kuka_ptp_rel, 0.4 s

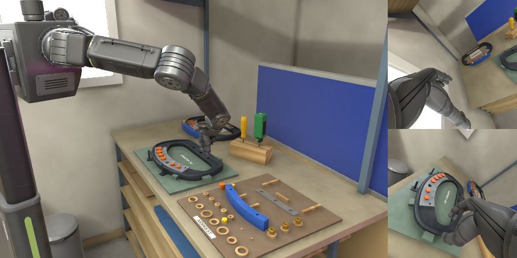R joints 78 59 -118 79 -39 33 98, 495 -312 140, 0 0 -100, 43 90 0, 34, tips 12 16 104, 20 63 105, 6 63 105, -8 34 56, -18 33 50. L joints -67 79 95 128 87 -81 27, 383 400 488, 1 0 -100, -100 0 -1, 81, tips 13 10 103, 18 -89 104, 3 -90 105, -11 -90 102, -24 -88 86. Torso joints 889. Base. Camera -247 -1087 609, 62 71 -33, 74 -67 -2

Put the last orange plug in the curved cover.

R: PTP_REL {A1 -9.26, A2 1.45, A3 5.55, A4 -9.33, A5 8.73, A6 -4.37, A7 -2.35}
R: GRIP(34.6)
